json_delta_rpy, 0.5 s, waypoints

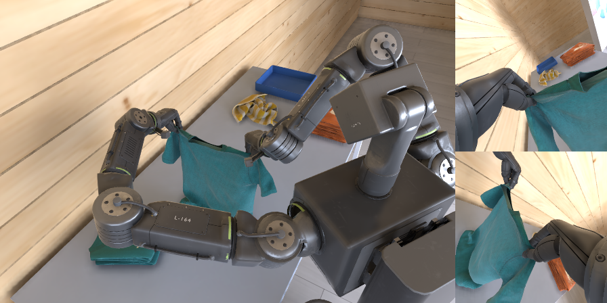R 374 104 333, 24 1 -97, 97 -5 24, 0, tips 13 32 106, 18 42 106, 5 41 106, -10 38 102, -23 40 92. L 585 249 332, 14 -36 -92, -65 67 -36, 0, tips 8 -36 104, 18 -39 104, 3 -43 108, -11 -38 102, -24 -40 92. Base. Camera -223 419 981, 68 -28 -68, -42 -91 -5

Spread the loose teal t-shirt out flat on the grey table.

{"right": {"position": {"x": 29.3, "y": -43.4, "z": -49.9}, "rotation": {"roll": -1.0, "pitch": 1.5, "yaw": -2.5}, "thumb": {"thumb_x": 4.7, "thumb_y": 36.2, "thumb_z": -20.3}, "index": {"index_x": -3.1, "index_y": -21.3, "index_z": -11.1}, "middle": {"middle_x": -0.7, "middle_y": -10.8, "middle_z": -6.2}, "little": {"little_x": 0.1, "little_y": 0.0, "little_z": 0.0}}, "left": {"position": {"x": 30.5, "y": -43.2, "z": -49.0}, "rotation": {"roll": 3.3, "pitch": 0.7, "yaw": 0.9}, "thumb": {"thumb_x": 8.6, "thumb_y": -31.7, "thumb_z": -18.1}, "index": {"index_x": -3.6, "index_y": 16.1, "index_z": -8.4}, "middle": {"middle_x": 1.3, "middle_y": 14.4, "middle_z": -8.1}, "little": {"little_x": 0.1, "little_y": -0.3, "little_z": 0.0}}, "base": {"forward": 0.0, "left": 0.1, "turn_left": 0.0}}
